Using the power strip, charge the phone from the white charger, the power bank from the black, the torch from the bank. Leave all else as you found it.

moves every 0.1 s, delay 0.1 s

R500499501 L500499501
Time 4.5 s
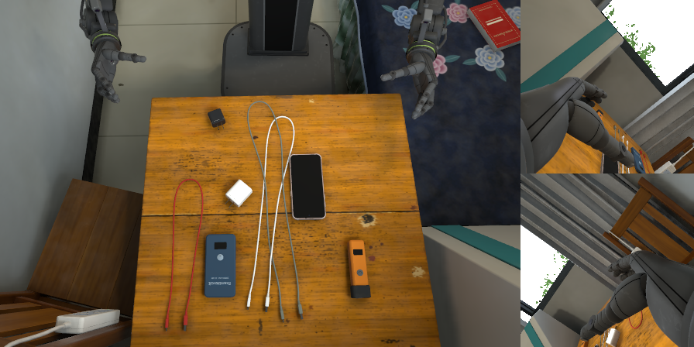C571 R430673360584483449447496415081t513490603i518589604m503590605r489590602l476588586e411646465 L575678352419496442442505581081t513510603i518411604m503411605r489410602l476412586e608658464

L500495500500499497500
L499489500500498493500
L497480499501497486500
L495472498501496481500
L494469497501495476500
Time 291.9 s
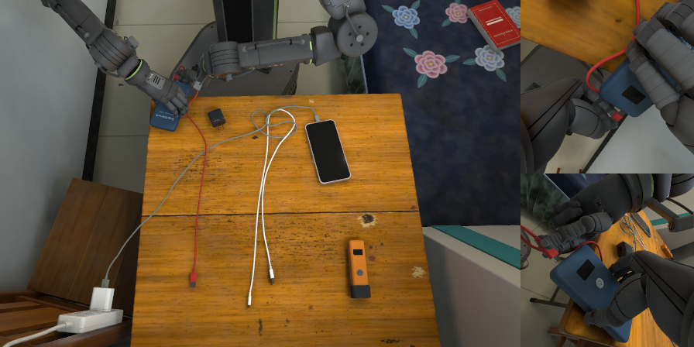C571 R442720369497599485598500479061t516504605i517578605m503578605r489578602l477568591e374670436 L447721392411524539475403503000t513466604i520454606m505456604r491465547l482464543e552680394

L499499498
L499499497
L499499497
hold
L499500498
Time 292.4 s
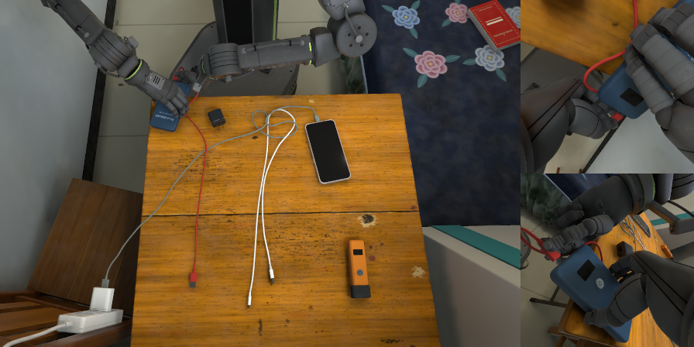C571 R442720369497599485598500479061t515504605i517578605m503578605r489578602l477568591e374670436 L446720391411524539475403502000t513466604i520454606m505456604r491465547l482464543e552680393

hold
hold
hold
Rt503552482i500468495m501479497r501492500l500499500 L500499498t507461472i494524487m498518488r500499500
R501500503
R501500504 L499499497
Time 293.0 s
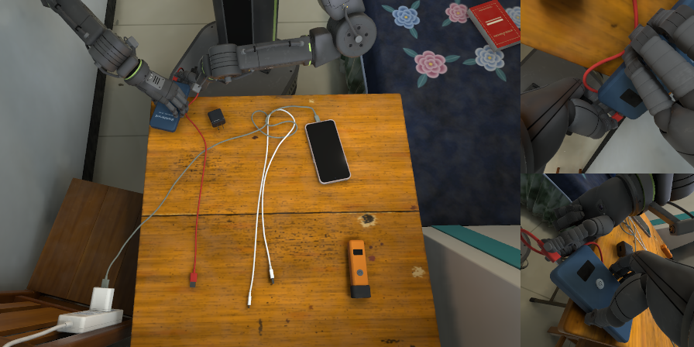C571 R442720369497599485598500479061t515504605i517578605m503577605r489577602l477568591e374670436 L446721391411524539475403502000t513466604i520454606m505456604r491464547l482464543e552680393

R501500505t503553481i500467495 L499499496
R501500505 L499499496
R501500505 L499499496
hold
hold
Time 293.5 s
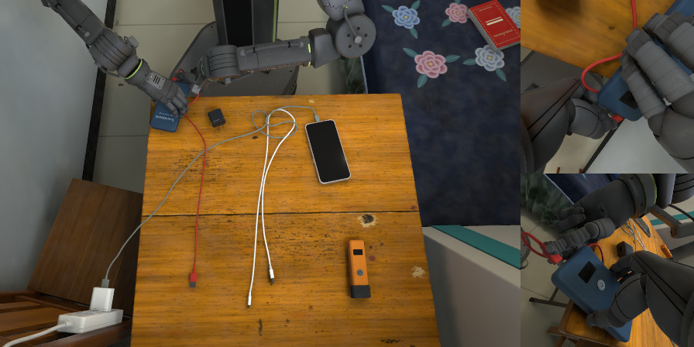C571 R442720369497599485598500479061t512504604i516577605m502578605r489578602l477567591e374670436 L446721390411524539475403502000t512466604i520455606m505456604r491464547l482464543e551680393

Rt506553480m501478496l500499500 Lt508459472m498519488
L500499497
hold
hold
L500498497500499500500
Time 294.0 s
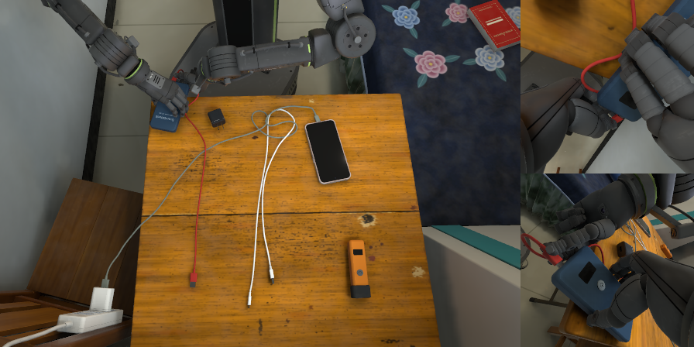C571 R442720369497599485598500479061t512504604i516577605m502578605r489578602l477567591e374670436 L446721390411524539475403502000t511466604i520455606m505455605r491464547l482464543e551680393

L499498498502498499500t508459471i493524487m498520487
L499497498503497499500
L499497498504496499500
L499497499503496499500
L499498498503497499500
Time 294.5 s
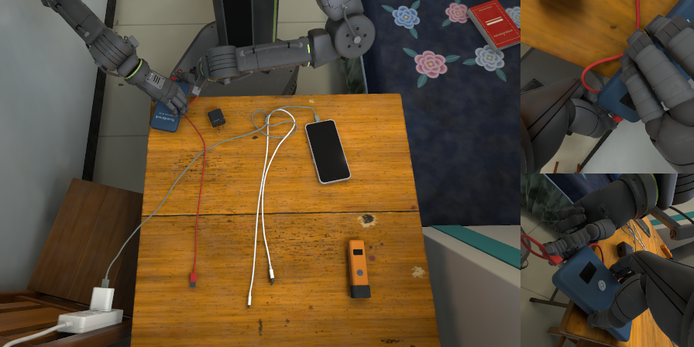C571 R442720369497599485598500479061t511504604i516577605m502578605r489578602l477567591e374670436 L445720390410523537474404497000t511466604i521456606m505455605r491464547l482464543e551680393

R501500505 L499498498502497499500
L499498497502498499500
R502500505 L499498496501498499500
R502500506 L499498496501498500500
Rr501492501
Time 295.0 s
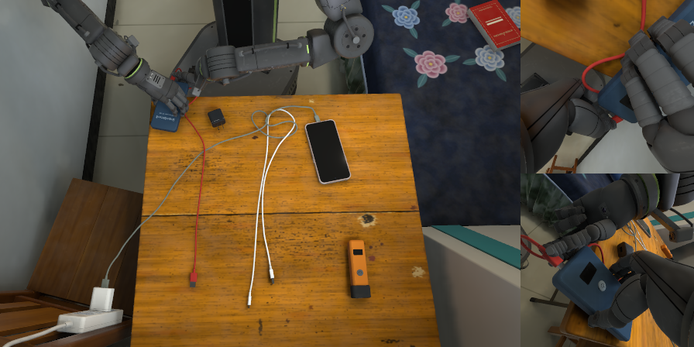C571 R442720370496599485598500479061t510504604i516577605m502578605r489578602l477567591e374670436 L445720390409523535473404493000t510466604i521456606m505455605r491464547l482464543e550681393

hold
hold
Rr501493500
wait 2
R501500504
R501500503 L500498497
R500500502 L501498498
L501498499
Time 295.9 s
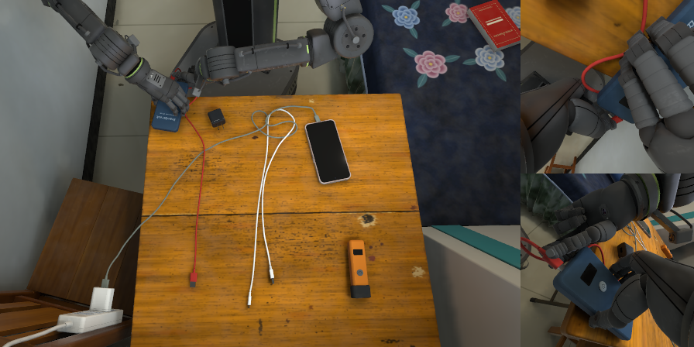C571 R442720370496599485598500479061t509504604i516577605m502578605r489579602l477567591e374670436 L445720390409523535473404492000t510466604i521456606m505455605r491464547l482464543e550681393

R500500501 L501499500
hold
R501501502499500500500 L500499500
R501502502498500500500 L500500500
R501503502497500500500 L500501500
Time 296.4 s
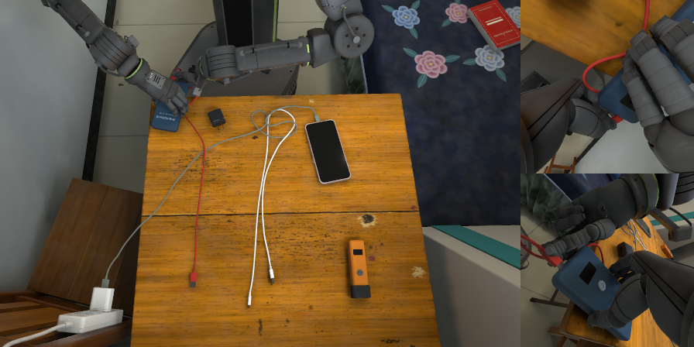C571 R442720370497599485598500479061t511504604i517577605m503578605r489579602l477567591e374670436 L445720390409523534473404492000t511466604i521456606m505455605r491464547l482464543e550681394

R501503502496500501500 L500501500
R501504502496500501500 L500501500
hold
R500504502498500501500
L500500499
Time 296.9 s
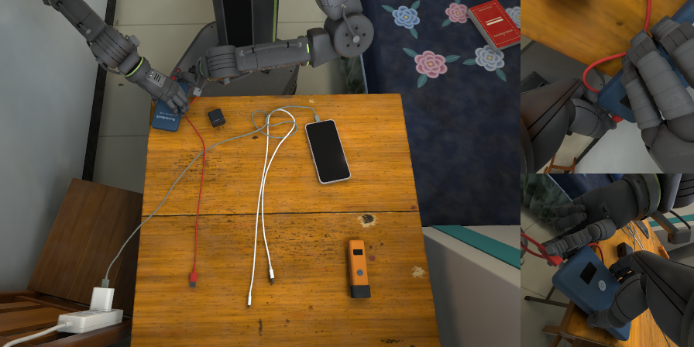C571 R442720370497598481598499479061t511504604i517577605m503578605r489579602l477567591e374671438 L445720391409523534473404493000t511466604i521456606m505455605r491464547l482464543e550681394

hold
hold
hold
R501504502498500502500 L500500499500500500500
R501503502496500502500 L500500500501500500500
R501503502494501503500 L500501500
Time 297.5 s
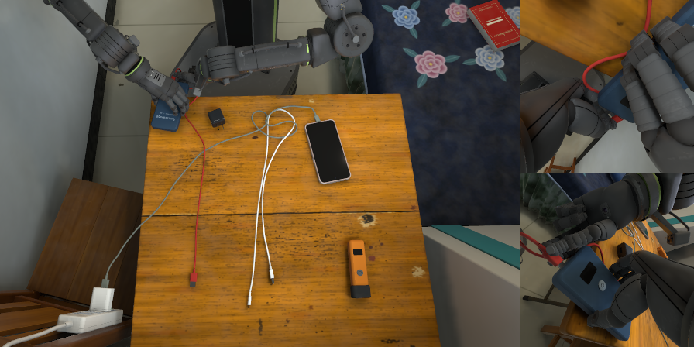C571 R442720370497598479598499479061t511504604i517577605m503578605r489579602l477567591e374671438 L445721391409523534473404492000t511466604i521456606m505455605r491464547l482464543e550681394

R501503503494501503500e497501504 L499501500502500499500
R501503503494501503500 L499501499
R501503502495500502500 L499501499502500500500
R500503502496500502500
hold
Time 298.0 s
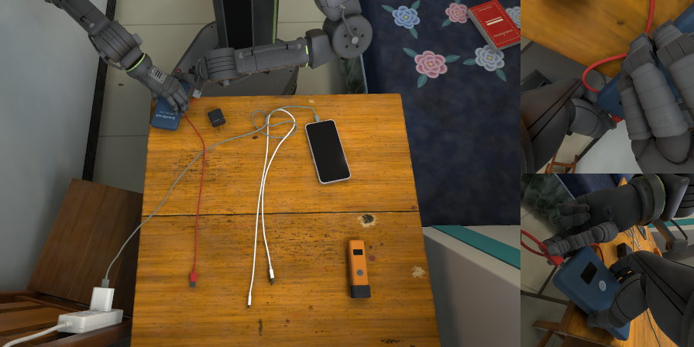C571 R442720370495596471598499479061t511504604i517577605m503578605r489579602l477567591e372671440 L445722391409523535472405490000t511465604i521456606m506455605r491464547l482464543e550682394

hold
hold
hold
Rt507555479i500466494m501477496r501493500l500499500 L499499499500499500500t510458469i492525486m498522485
R501503502t507556478m501476496 L499499498t510457468
R501503503 L498498497501499500500
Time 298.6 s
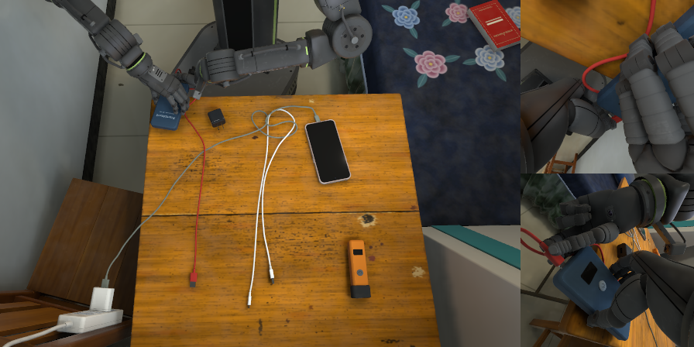C571 R442720370495595469598499479061t511504604i517577605m503578605r489579602l477566591e372671441 L445722391409522535472405489000t511465604i521456606m505455605r491464547l482464543e549682394

R501503504i500465494 L498498497502498500500i492525485
R501503505 L497498496
L497498495501498500500
R501503506 L498498495501498500500
L498498495
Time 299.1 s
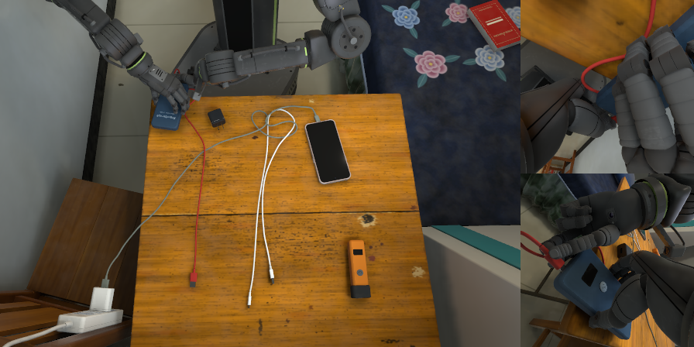C571 R442720370494595469598499479061t508504604i516577605m503578606r489580602l477566591e372672441 L444722390408522534472405486000t510465604i521456606m505454605r491464547l482464543e549682394

hold
hold
hold
R501503506t512558476i501464493m501474495 L499498495499499500500t511456465i492526484m498524483
Rt512558475i501463493 Li491527484
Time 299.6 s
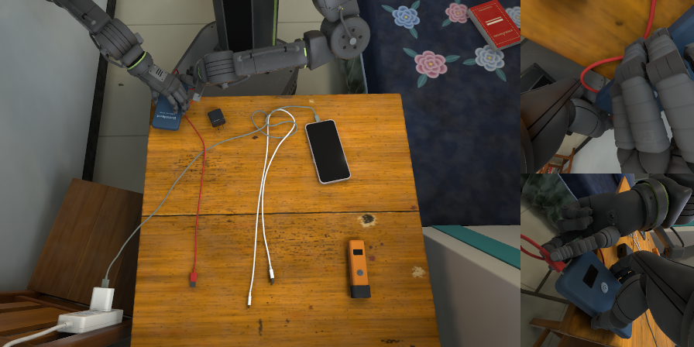C571 R442720370494595469598499479061t506504604i516577605m502579606r489580602l477566591e372672441 L443721390408521533472405485000t510465604i521456606m505454605r491464547l482464543e549682394

R501503507 L498498495499498500500
L498498494499498500500
R501503508 L498498494499497500500t512456464
hold
hold
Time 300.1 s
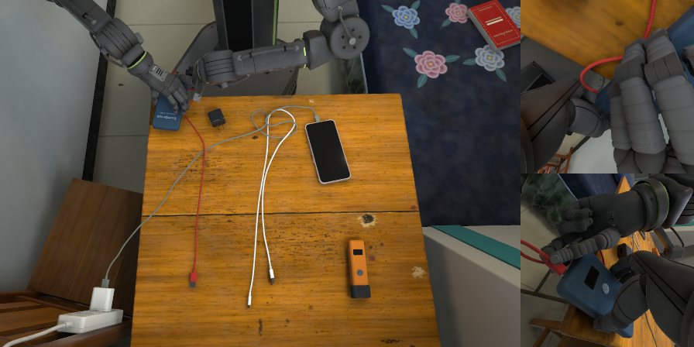C571 R442720371494595469598499478061t502504603i516577605m502579606r489581602l477566591e372672441 L443721390407522531473405483000t509464603i521456606m505454606r491464547l482464543e548683394

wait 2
R501503507 L500498495
R501503506 L500498496
R501503505 L500498497
L500498498
R500503505501501501500
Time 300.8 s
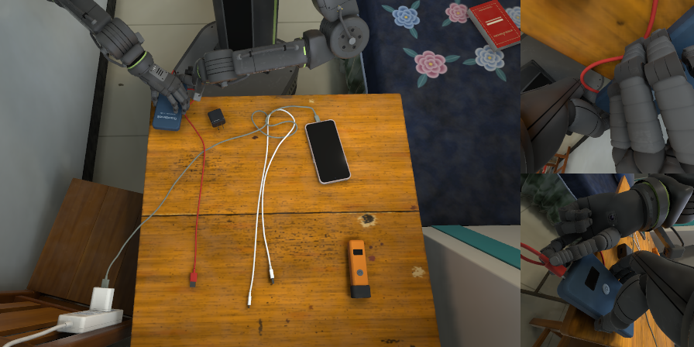C571 R442720371494595469598499478061t501504603i516576605m502578606r489581602l477566591e372672441 L443721390407521529473405483000t509464603i521456606m505454606r491464547l482464543e548683395

R499503504500502501500
R498503504500505501500
R497502504500506501500 L500498497500500500500
R496502504499507501500
R496502504499507500500
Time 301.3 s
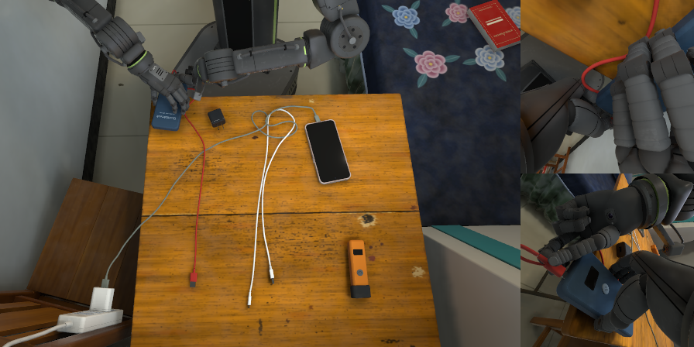C571 R442720371493595469597499474061t502504603i517576605m502579606r490581602l477566591e372673442 L443721390407522529473405483000t509464603i521456606m505454606r491464547l482464543e548683395

R496502503499507500500 L499498497500500500500
R497502503500506500500
R498502504500504501500 L499498496
hold
R499502505 L499498495
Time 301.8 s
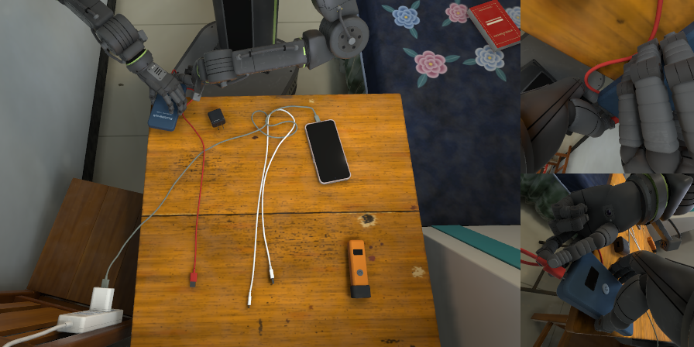C571 R441720371491595469594498467060t501504603i517576605m503579606r490582602l477566591e372674445 L442721390407522530472405482000t509464603i521456606m505454606r491464547l482464543e548683394

R499503506 L499498494
hold
R500503506 L499498494
hold
hold
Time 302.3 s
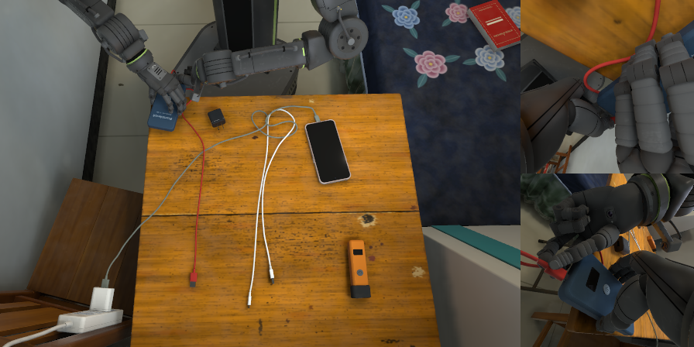C571 R440720371490594468594498466060t499505602i517576605m503579606r490582602l477566591e372674445 L442721389407521530472406482000t508463603i521456606m505453606r491464547l482464543e547683394

Rr500491501
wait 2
R499502507500501501500 L500498494
R499502507499502501500
R499502508499503501500 L499497493499500499500
R499502508498503500500 L499497492
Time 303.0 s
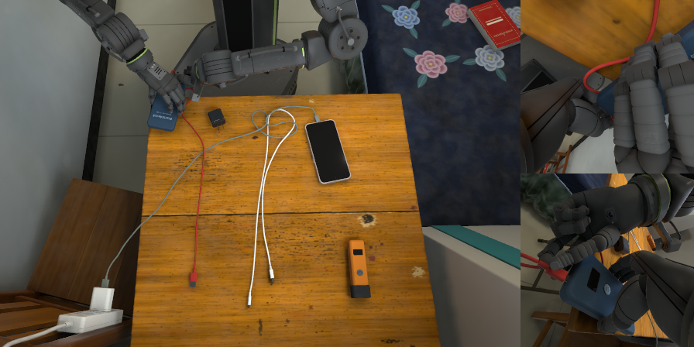C571 R440720371490594468594498465060t498505602i517576605m503580606r489583602l477566591e372674446 L442721389407521530472406482000t508463603i521456606m505453606r491464547l482464543e547683394

R499502508499503500500 L499497492
R500502508499502500500 L499497492498499499500
Lt515464470m497528480
hold
R501501507500500500500
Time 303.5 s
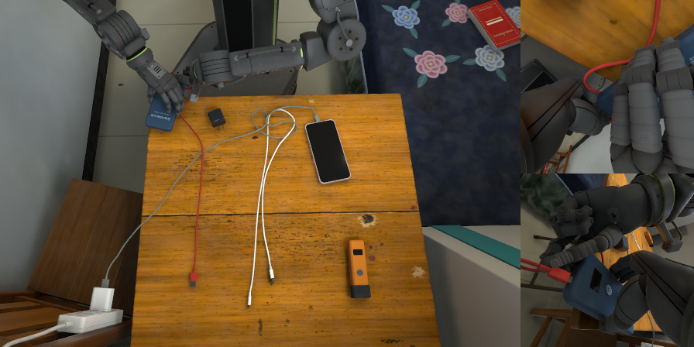C571 R439720371488593466592497461060t496506602i517576605m502580606r489583602l477566591e372676448 L441721389407523530471406482000t505456600i521457606m506451607r491464547l482464543e546683393

L500498493
hold
hold
Rt520553482i500466494m501474495r501492501 L500498494t514467475i492524486m497527482
R502502506t519551485i500468495m501475496 L501498495t513469478i492523487m497526483
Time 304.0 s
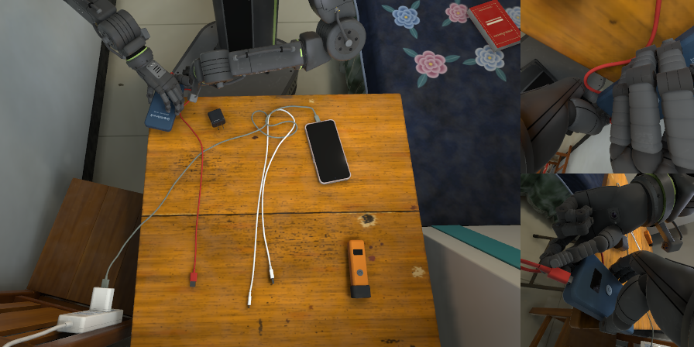C571 R439720371488593466592497461060t495506602i517576605m502580606r489583602l477566591e372676448 L441721389407523530470406482000t505456600i520457606m506451608r491464547l482464543e546683393

R502502505t519548486i500470495m501476496r500493501 L501498496t513471480i493522488m497525484
R501501504t519547487m501477496 L502498497t513472481i493521489
R501501503t519546488i501472496 L502498498t512473482m497524485
R501501502t518545489r500494501 Li493521489
R501501502i500473497m501478497 L501498499t512474483
R501501502t516545489 Lm497523486
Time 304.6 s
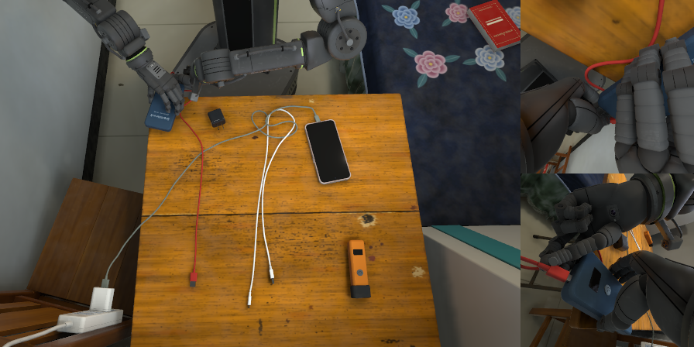C571 R439720371488593466592497461060t498505603i517576605m503579606r489583602l477566591e372676448 L442721389407523530471406482000t506456601i521456606m506451608r491464547l482464543e547683394

R501502502499500499500 L501498499501500500500t511474484i493520490
R500503502498500498500t515545489 L501499499503500500500
R500503502497500497500 L500499499505500500500
R500503502496500497500 L500499499505500499500
Le498498494
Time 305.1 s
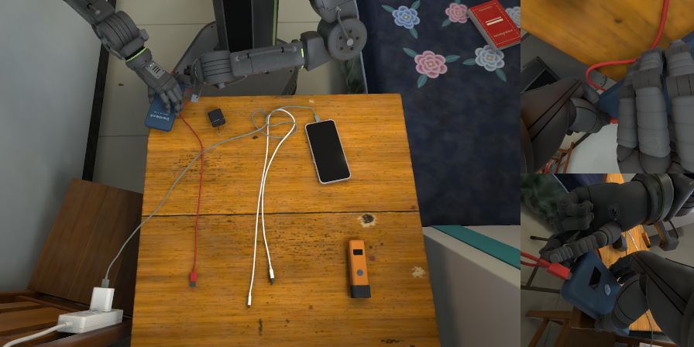C571 R439720371491593464592495462061t501504603i517576605m503579606r490582602l477566591e372676448 L442720390408523531470407479000t506456601i521456606m506450608r491464547l482464543e547683393

hold
hold
hold
hold
R501502501499501500500
R501502501498500500500 L500498499
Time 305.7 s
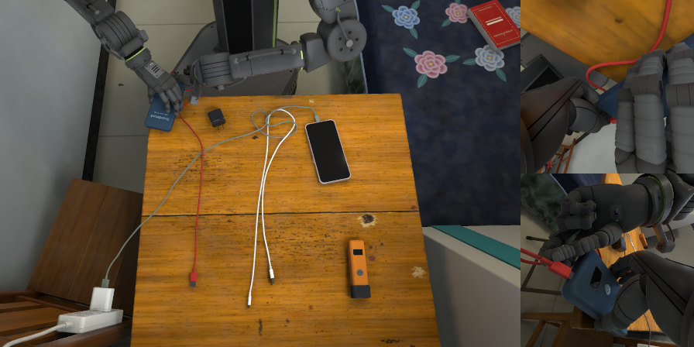C571 R439720371493592462592492462061t501504603i518576605m504579606r489581602l477566591e371676450 L442721390408523532469408476000t506456601i521456606m506450608r491464547l482464543e546683392

R501502502496500501500 L500497499
R502502502495500501500 L500496499
R502502502496501502500 L500496500
R502502502496501501500
Rt513544489i499474497r501496500
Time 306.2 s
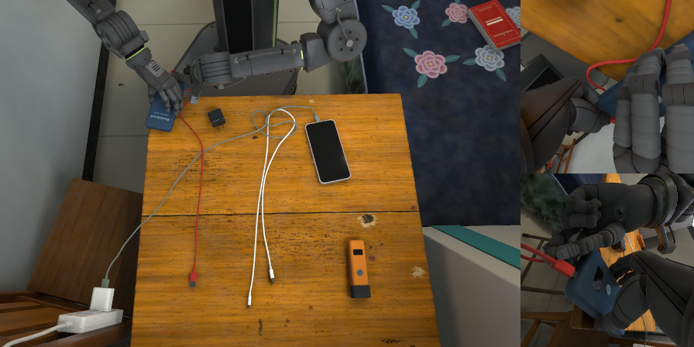C571 R439720371492591458592491463061t501504603i518576605m504579606r489580603l477566591e371677451 L442720390408523532469408476000t506456601i521456606m506451608r491464547l482464543e547682392

R501502501
L500498499
Rr500496500
hold
hold
Lt505486493i496511496m498512494
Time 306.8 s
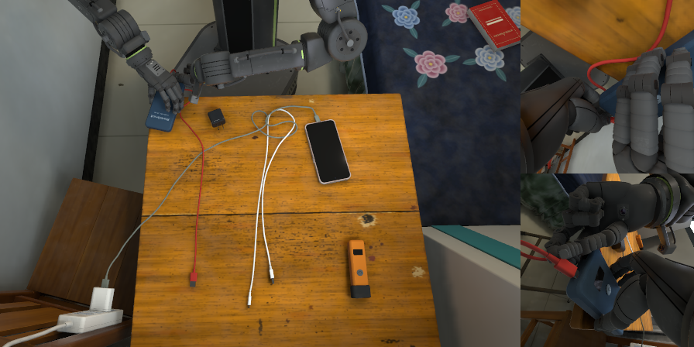C571 R439721371492589456592490463061t501504603i518576605m504579606r489577602l477566591e372677452 L442720390408523532469408476000t506456601i521455606m506451608r491464547l482464543e547682392

Lt499500500i500501500m500501500
Lt500501500i500499500m500499500
Lt501502500i500499500m501498500
Rr501496500 Lt501503500i499499499m500498499
Lt501503500i500496500m500498499
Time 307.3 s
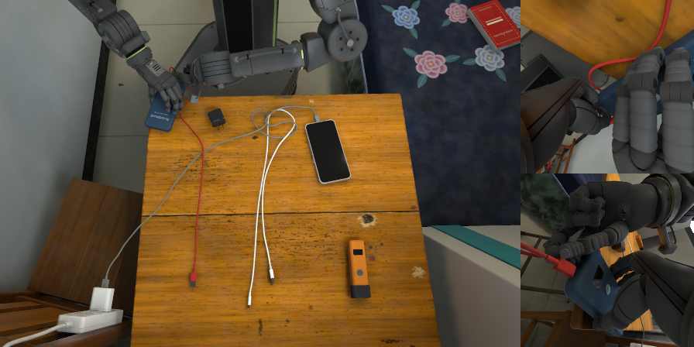C571 R439721371492589456592490463061t503503603i518576605m504578606r489576602l477566591e372677452 L442719390408523531469408476000t505458601i521453607m506448608r491464547l482464543e547682392

Lt504513502i500491498m500495498r500502502l500502502
Lt507518503i500487498m499497498r500502503l500501502
Rt510545489r500495500 Lt507517503i499488497m499500498r500502506l500501503
Lt504507502i499498499m499503499
Lt501501501i499504500l501502503
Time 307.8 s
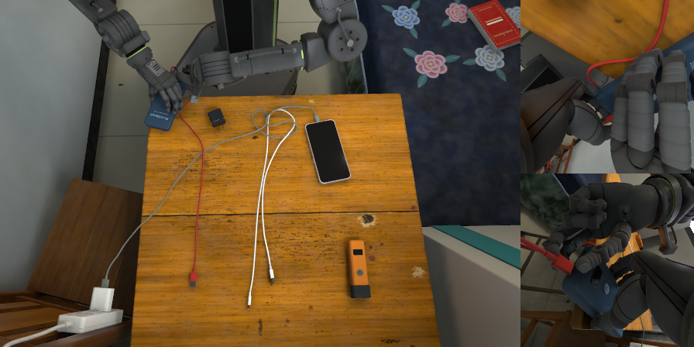C571 R439721371492589456592490463061t506503604i517576605m504578606r489575602l477566591e372677452 L442719389408522531470408477019t511474604i521442605m505444606r491466550l481466545e547682392

Lt500498500i500506500m500504499r500500502l501502503
Li500504500r500500502l501501503
Lm500503499
Lr500500501
Ll500500501
